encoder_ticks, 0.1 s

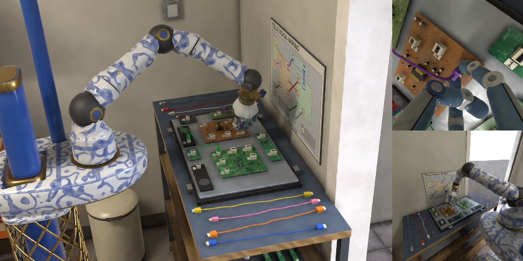R joints -31 59 -45 82 69 72 54, 600 143 72, -2 42 -91, 2 -91 -42, 21, tips 0 28 102, 14 3 151, -12 3 151. Torso joints 590. Base. Camera 118 -1570 1053, 15 86 -49, 98 -21 -6
1699,2722,1540,2978,2832,2862,2661,21,0,28,102,14,3,151,-12,3,151,590,0,0,2048

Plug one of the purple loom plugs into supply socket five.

1613,2746,1471,2953,2763,2835,2760,6,0,28,102,4,3,147,-3,3,148,591,0,0,2048
